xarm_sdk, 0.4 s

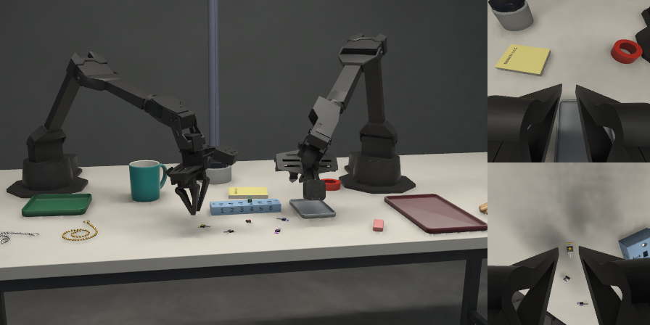R 398 -42 825, 2 12 -99, -94 34 2, 25. L 243 210 844, -73 -12 -68, -12 99 -5, 17. Camera 1613 4 1227, -97 5 -24, 5 100 0
right.set_servo_cartesian([397.6, -41.6, 824.8, 178.8, 7.0, -110.0])
right.set_gripper_position(324)
left.set_servo_cartesian([242.5, 210.0, 844.4, -175.7, -47.2, -176.4])
left.set_gripper_position(220)

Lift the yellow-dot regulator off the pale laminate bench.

right.set_servo_cartesian([399.1, -37.4, 820.0, 178.7, 7.7, -109.9])
right.set_gripper_position(320)
left.set_servo_cartesian([242.6, 209.9, 844.4, -175.5, -47.2, -176.5])
left.set_gripper_position(218)
